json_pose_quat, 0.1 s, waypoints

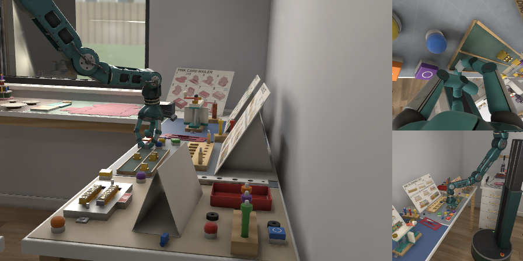R 496 138 30, -18 -38 -91, -38 -82 42, 26, tips 0 29 107, 15 9 153, -14 8 153. Base. Camera 282 -1251 372, 27 94 -20, 96 -27 4
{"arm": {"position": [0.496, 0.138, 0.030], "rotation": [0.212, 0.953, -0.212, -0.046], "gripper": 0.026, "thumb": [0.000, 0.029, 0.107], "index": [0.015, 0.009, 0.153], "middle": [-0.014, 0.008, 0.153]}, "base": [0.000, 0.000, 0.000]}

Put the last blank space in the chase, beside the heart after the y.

{"arm": {"position": [0.496, 0.139, 0.030], "rotation": [0.212, 0.953, -0.212, -0.043], "gripper": 0.011, "thumb": [0.000, 0.030, 0.106], "index": [0.006, 0.004, 0.147], "middle": [-0.003, 0.002, 0.148]}}
